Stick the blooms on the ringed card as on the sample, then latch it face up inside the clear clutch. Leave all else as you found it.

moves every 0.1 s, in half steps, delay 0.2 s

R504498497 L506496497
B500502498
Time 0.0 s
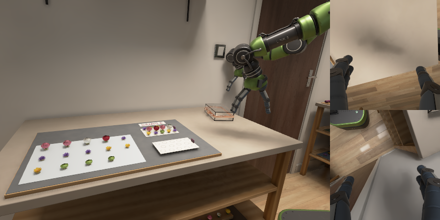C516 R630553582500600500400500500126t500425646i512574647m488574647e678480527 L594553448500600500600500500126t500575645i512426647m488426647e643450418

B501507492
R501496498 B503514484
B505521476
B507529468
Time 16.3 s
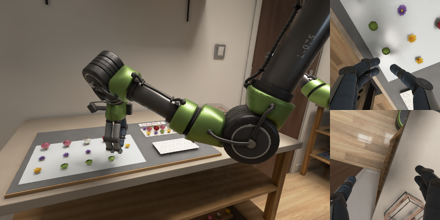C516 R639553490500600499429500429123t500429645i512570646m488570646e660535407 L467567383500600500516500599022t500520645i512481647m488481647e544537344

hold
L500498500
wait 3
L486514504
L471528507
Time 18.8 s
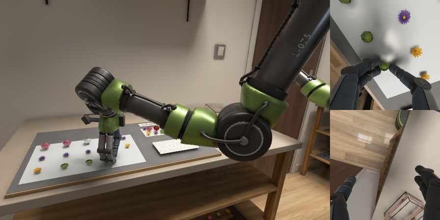C516 R639553490500600499429500429123t500429645i512570646m488570646e660535407 L462577385500600500516500599015t500517645i512485647m488485646e541536345

Lt500497499i500505499m500502499
Lm500500499
L501494498t500496499m500501499
L504486500
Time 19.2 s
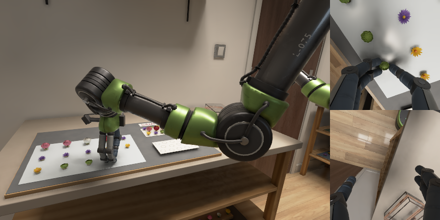C516 R639553490500600499429500429123t500429645i512570646m488570646e660535407 L462577385500600500516500599013t500516645i512485647m488488647e541536345

L518464509502502501500
L538446523
L569452544500506500500
L597470561500510500500
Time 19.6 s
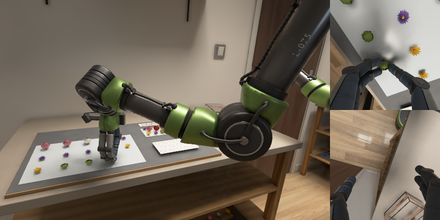C516 R639553490500600499429500429123t500429645i512570646m488570646e660535407 L462575385500600500516500599012t500515645i512485647m488488646e541536345

L616488571500512500500
L623496575500512500500
L623498575501512498500
L622500577501512498500
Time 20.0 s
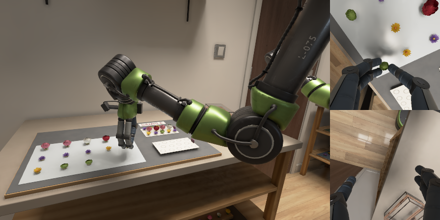C516 R639553490500600499429500429123t500429645i512570646m488570646e660535407 L476569394499600500520500598011t500515645i512485647m488488646e549538346

L622500577501512498500
L622502577501512498500
L622502577501512498500
L619504575501510498500
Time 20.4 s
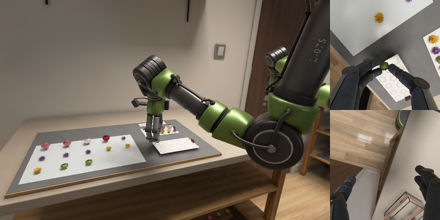C516 R639553490500600499429500429123t500429645i512570646m488570646e660535407 L497569407500600500527500596011t500515645i512485647m488488646e560540344

L606506566
L584506551
L554504531
hold
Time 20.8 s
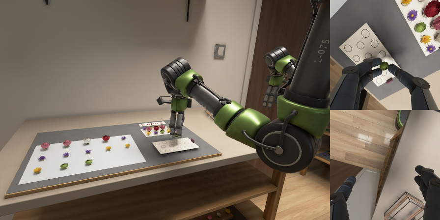C516 R639554490500600499429500429123t500429645i512570646m488570646e660535407 L517569420500600499533501594011t500515645i512485647m488488646e566541342

hold
hold
hold
hold
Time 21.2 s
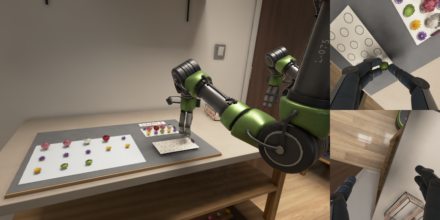C516 R639554490500600499429500429123t500429645i512570646m488570646e660535407 L523570424500600500533500594011t500515645i512485647m488488646e567541342

hold
L498500499
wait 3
L504514497
L505528496501500503500
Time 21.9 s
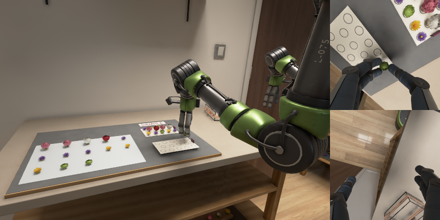C516 R639554490500600499429500429123t500429645i512570646m488570646e660535407 L523570424501600500533500594011t500515645i512485647m488488646e567541342

L506528497
L504516497
hold
hold
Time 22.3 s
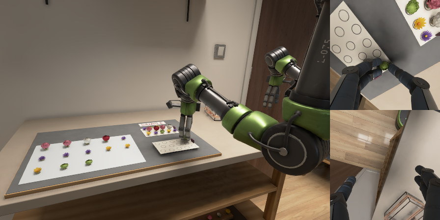C516 R639554490500600499429500429123t500429645i512570646m488570646e660535407 L524574424500600500533500594011t500515645i512485647m488488646e568541340

hold
Lt500498499
Lt500499500i500501500m500501500
Lt500501500i500499500m500499500
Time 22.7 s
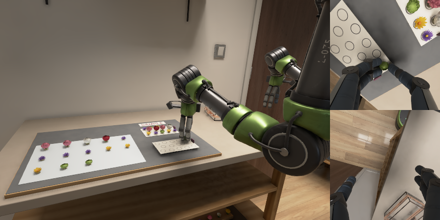C516 R639554490500600499429500429123t500429645i512570646m488570646e660535407 L524575424499600500533500594011t500515645i512485647m488488646e568541340

Lt500502500i500498500m500497500
Lt500504500i500496500m500496500
Lt500505500i500495500m500495500
Lm500495500
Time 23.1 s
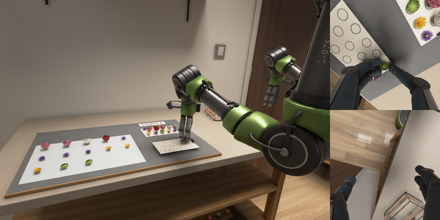C516 R639554490500600499429500429123t500429645i512570646m488570646e660535407 L524574424499600500533500594014t500516645i512484647m488486646e568541340

Lt500503500m500496500
hold
hold
L501496498m500499500
L500482496
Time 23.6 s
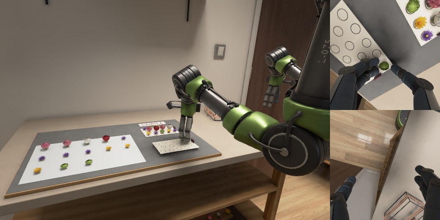C516 R639554490500600499429500429123t500429645i512570646m488570646e660535407 L524574424499600500533500594024t500521645i512480647m488481646e568541340

L498468492
L491468475
L486482458
L487498461
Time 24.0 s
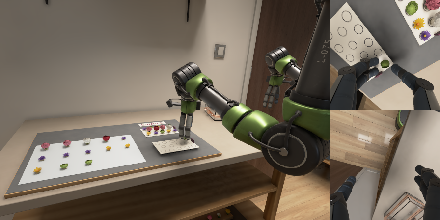C516 R639554490500600499429500429123t500429645i512570646m488570646e660535407 L523571423499600500533500594024t500521645i512479647m488480646e568541340

R501498498 L493506476
L498508492
L501508498
hold
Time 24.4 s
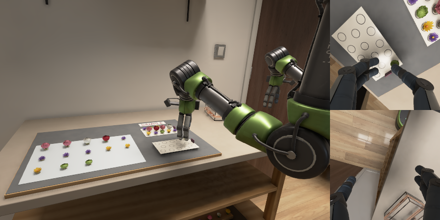C516 R639553490500600499429500429123t500429645i512570646m488570646e660535407 L521571418500600501533500594025t500521645i512479647m488480646e569541338

L501500498
L501486498
L494474499500496500500
L457472504500486500500
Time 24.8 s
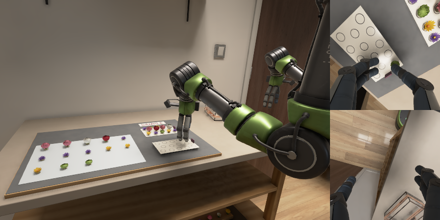C516 R639553490500600499429500429123t500429645i512570646m488570646e660535407 L521572418500600500533500594024t500521645i512479647m488480646e570541338

L414482508500472500500
L380492513500462500500
L367496515500456500500
L365496514500454500500
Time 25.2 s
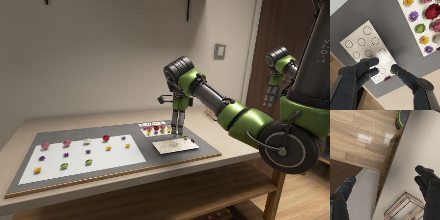C516 R639553490500600499429500429123t500429645i512570646m488570646e660535407 L513568419500600500524500597024t500521645i512479647m488480646e566541341

L365496514500454500500
L365496514499456502500
L368496513499456502500
L384496513499462502500
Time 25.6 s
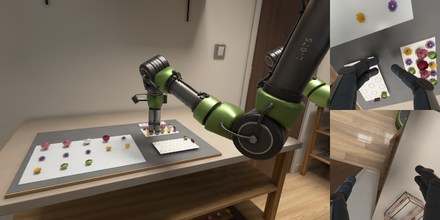C516 R639553490500600499429500429123t500429645i512570646m488570646e660535407 L490568422501600500497500600024t500521645i512479647m488480646e555539350

L408496510499470502500
L444496507501482503500
hold
hold
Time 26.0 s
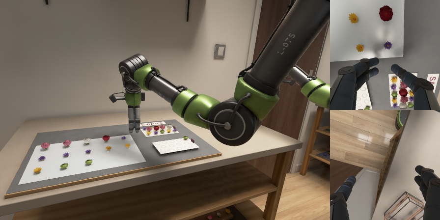C516 R639553490500600499429500429123t500429645i512570646m488570646e660535407 L471568424501600499476501597024t500521645i512479647m488480646e543535357

hold
hold
L501498498500500500500
L491504495
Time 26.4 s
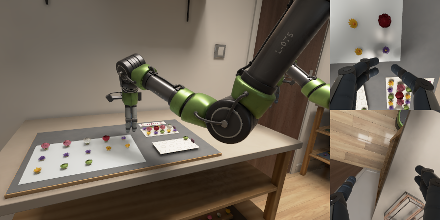C516 R639553490500600499429500429123t500429645i512570646m488570646e660535407 L469567424500600500474500597024t500521645i512479647m488480646e541534358

L475512491
L464522490
L466530491
L479536493
L490538497
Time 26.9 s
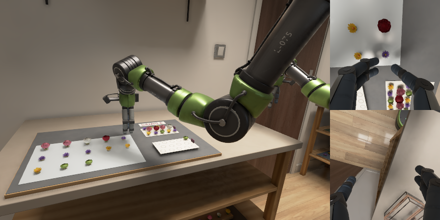C516 R639553490500600499429500429123t500429645i512570646m488570646e660535407 L466569424500600500474500597024t500521645i512479647m488480646e539533359

L498532499
hold
hold
hold
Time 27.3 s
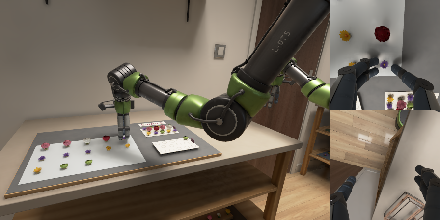C516 R639553490500600499429500429123t500429645i512570646m488570646e660535407 L463576423501600500474501597024t500521645i512479647m488480646e538533359

hold
hold
hold
Li500500499
L504498497
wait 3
Lt500496500i500503500m500503500
Lm500504500
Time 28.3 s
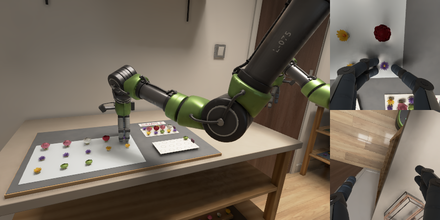C516 R639553490500600499429500429123t500429645i512570646m488570646e660535407 L463577423500600500474500597024t500521645i512480646m488480646e538533358

Lt500496500i500504500
Li500504500m500504500
Lt500501500m500504500
Li500504500m500504500
Li500499500m500504500
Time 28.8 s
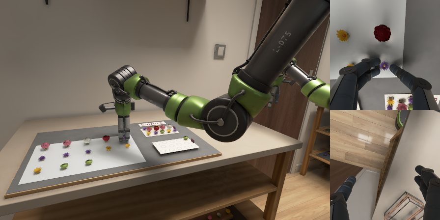C516 R639553490500600499429500429123t500429645i512570646m488570646e660535407 L463577423500600500474500597018t500518645i512483646m488484646e538533358

Lt500498500i500501500m500501500
Lt500496499m500501499
L502494501
L503486499t500496499i500502499m500502499
L513462498m500503499
L529440497i500503499
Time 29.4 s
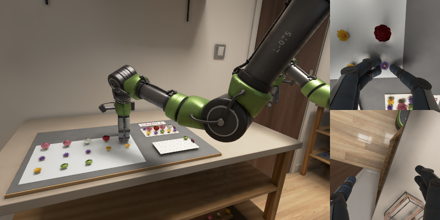C516 R639553490500600499429500429123t500429645i512570646m488570646e660535407 L463577423500600500474500597016t500518645i512484646m488486646e538533358

L563442497m500501500
L594460498t500499500
L599480496t500497501i500503501m500503501
L569490498
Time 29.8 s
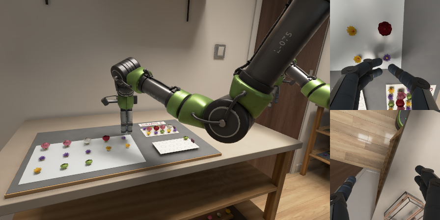C516 R639553490500600499429500429123t500429645i512570646m488570646e660535407 L467569423500600500474500597010t500515645i512486646m488488646e540534358

Lt500497501i500503501m500504501
Lt500495500i500504500m500505500
L501500498t500495500i500505500m500505500
Lt500494500i500505500
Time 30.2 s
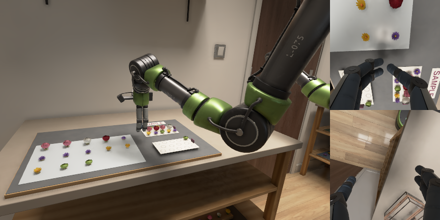C516 R639553490500600499429500429123t500429645i512570646m488570646e660535407 L480567423500600500474500597005t500512646i512489647m488490647e549537354

L501498498t500501500i500499500m500497500
L486496501t500511500i500489500m500488500
L462494507t500515500i500486500m500485500
L442494510
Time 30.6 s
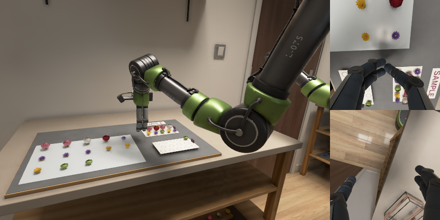C516 R639553490500600499429500429123t500429645i512570646m488570646e660535407 L479567423500600500474500597000t500507646i512493647m488494647e549537354

L438496510i500494500
L455496508
L476496503
L494496499
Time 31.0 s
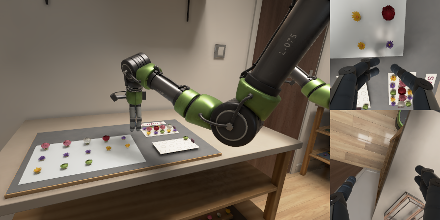C516 R639553490500600499429500429123t500429645i512570646m488570646e660535407 L472566424501600500474501597024t500521646i512480647m488481647e543535358

hold
hold
hold
L486510497
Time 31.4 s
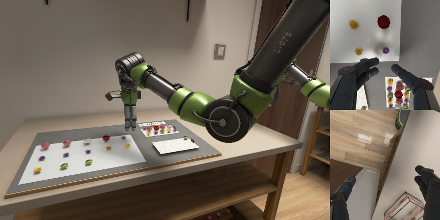C516 R639553490500600499429500429123t500429645i512570646m488570646e660535407 L468566425500600500474500597025t500522646i512480647m488480647e540534359

L470524493502500501500
L466536491
L472542492
L487542495
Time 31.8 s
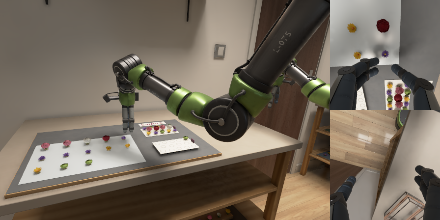C516 R639553490500600499429500429123t500429645i512570646m488570646e660535407 L465569424500600500474500597025t500522646i512480647m488480647e539533359

L495538497
L501526498
hold
hold
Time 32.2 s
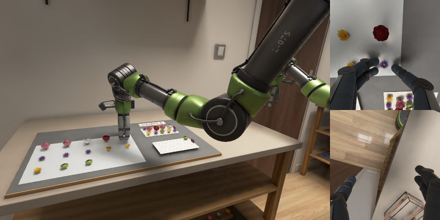C516 R639553490500600499429500429123t500429645i512570646m488570646e660535407 L463576424500600500474500597025t500522646i512480647m488480647e538533359

hold
Lt500495500i500504500m500505500
Li500505500
Lt500494500m500505500
Lt500494500i500505500m500506500
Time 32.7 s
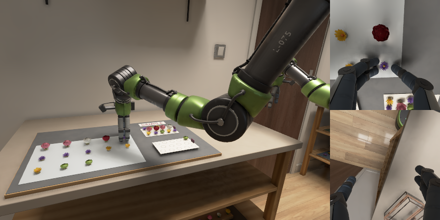C516 R639553490500600499429500429123t500429645i512570646m488570646e660535407 L463577424500600500474500597022t500520646i512481647m488481647e538533358

Lt500499500i500505500m500506500
Lt500498499i500501499m500502499
L501500498t500496498i500502499m500502499
L500496500t500495498
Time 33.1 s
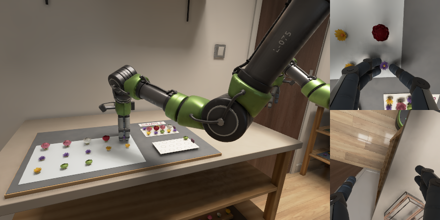C516 R639553490500600499429500429123t500429645i512570646m488570646e660535407 L463577424500600501474499597015t500517646i512485647m488485647e538533358

L503488499t500494498i500503499m500503499
L513462498t500495499
L529440497
L563440497
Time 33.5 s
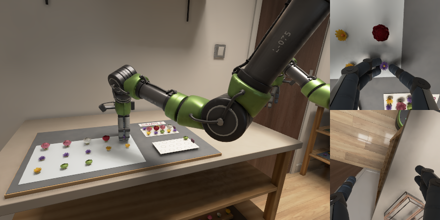C516 R639554490500600499429500429123t500429645i512570646m488570646e660535407 L463576424500600500474500597014t500516645i512485647m488485647e538533358

L595458496
L620480496
L630492495
L634498495
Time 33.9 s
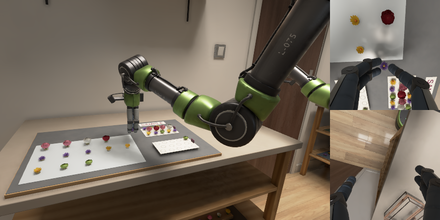C516 R639553490500600499429500429123t500429645i512570646m488570646e660535407 L473568423500600501474499597013t500515646i512485647m488485647e543535357

L634502495498500499500
L634506495
L630510495
L615512493
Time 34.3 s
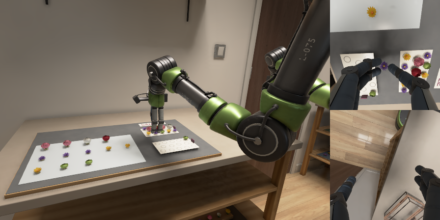C516 R639553490500600499429500429123t500429645i512570646m488570646e660535407 L496567422499600500474500597013t500515646i512485647m488485647e557540349

L591512494
L556508496
hold
hold
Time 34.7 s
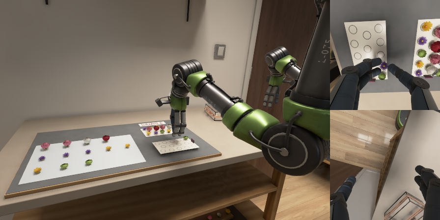C516 R639553490500600499429500429123t500429645i512570646m488570646e660535407 L514569422499600500474500597013t500515646i512485647m488485647e568541340

hold
hold
hold
L501516498
L501532498
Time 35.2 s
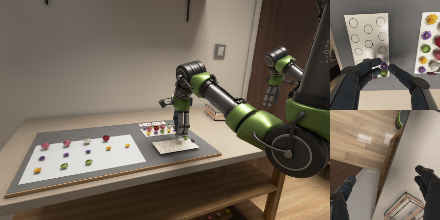C516 R639554490500600499429500429123t500429645i512570646m488570646e660535407 L516570422500600500474500597013t500515646i512485647m488485647e569541339

L501532498
hold
hold
hold
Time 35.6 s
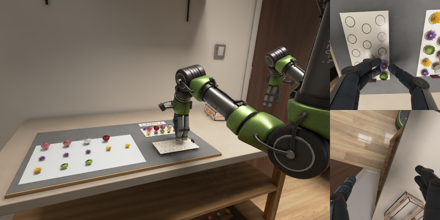C516 R639553490500600499429500429123t500429645i512570646m488570646e660535407 L516574422500600500474500597013t500515646i512485647m488485647e570541338

hold
Lt500499499i500502499m500502499
Lt500501500i500501500m500501500
L501500498t500502500i500498500m500498500
Lt500502500i500497500m500497500
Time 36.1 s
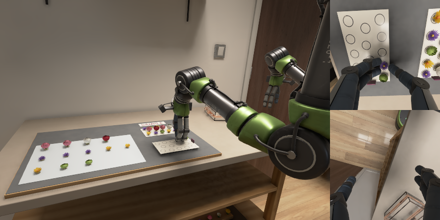C516 R639553490500600499429500429123t500429645i512570646m488570646e660535407 L516574422500600500474500597014t500516645i512485646m488485647e570541338

Lt500503500i500495500m500495500
Lt500504500i500495500m500495500
Li500497500
Lm500498500
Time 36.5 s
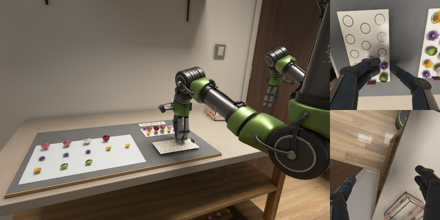C516 R639553490500600499429500429123t500429645i512570646m488570646e660535407 L516575422500600500474500597020t500519646i512481647m488482647e570541337

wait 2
L502490496
L503474495
L507468483
L513476464
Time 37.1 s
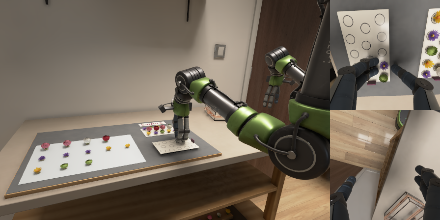C516 R639553490500600499429500429123t500429645i512570646m488570646e660535407 L516574421500600500474500597024t500521646i512479647m488480647e570541337

L515492456
L511502467
L504508484
L500510496
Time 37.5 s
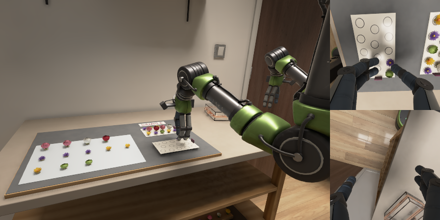C516 R639554490500600499429500429123t500429645i512570646m488570646e660535407 L517571417500600500474500597025t500521646i512479647m488480647e572541335

L501508498
hold
L502496496t500501500
L502480496
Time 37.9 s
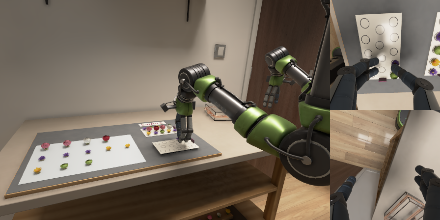C516 R639553490500600499429500429123t500429645i512570646m488570646e660535407 L518572415500600500474500597024t500521645i512479647m488480647e573541333

L476474494501498498500t500501500
L433476489500494500500
L391486483500490500500
L366494478500488500500
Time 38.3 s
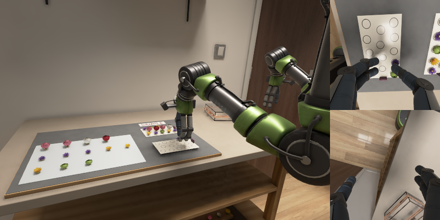C516 R639553490500600499429500429123t500429645i512570646m488570646e660535407 L517570415500600500474500597025t500522645i512479647m488480647e573541334

L358496476500488500500
L358496476500488500500
L369494478500488500500
L388494481501488503500
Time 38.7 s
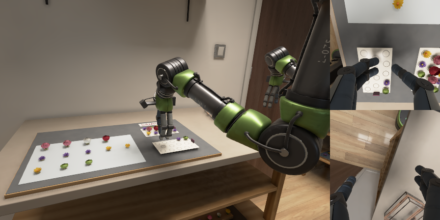C516 R639554490500600499429500429123t500429645i512570646m488570646e660535407 L497568412501600500468500595025t500522645i512479647m488480647e564541342

L422496485501492503500
L457498491
hold
hold
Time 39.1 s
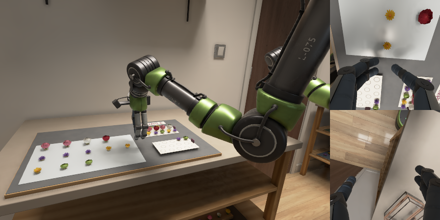C516 R639553490500600499429500429123t500429645i512570646m488570646e660535407 L477568409501600500462500592025t500522645i512479647m488480647e553539348

hold
L484512492
L467528485
L466544484
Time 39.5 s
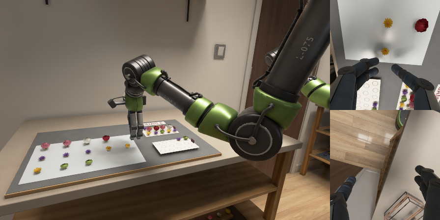C516 R639553490500600499429500429123t500429645i512570646m488570646e660535407 L475568409500600500462500592025t500522645i512479647m488480647e551539349

L478550490
L493538496
L501520498499500502500
hold
